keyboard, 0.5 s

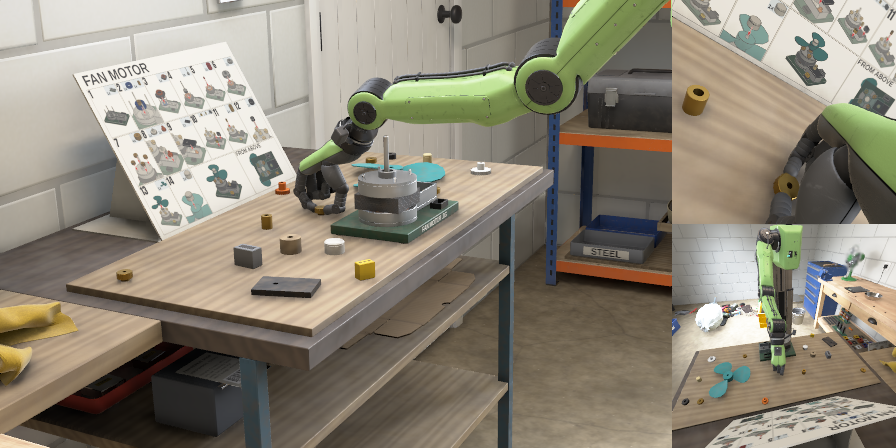R -42 479 1649, 0 100 0, -76 0 65, 8, tips 18 30 106, 18 62 108, 6 44 70, -10 40 62. Base. Camera 491, -1 29 96, 100 4 0

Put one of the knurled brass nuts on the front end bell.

> r30 e1 x8 middle 0 0 -4 ring 0 1 -4
